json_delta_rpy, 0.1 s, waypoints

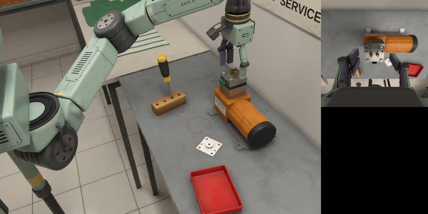R 778 70 185, 0 0 -100, -1 -100 0, 80. Base. Camera 375 -552 665, 19 74 -64, 93 -34 -11

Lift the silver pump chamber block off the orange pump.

{"arm": {"position": {"x": 2.6, "y": 1.2, "z": -52.0}, "rotation": {"roll": 0.0, "pitch": -0.1, "yaw": 0.1}}, "base": {"forward": 0.3, "left": 0.3, "turn_left": 0.0}}
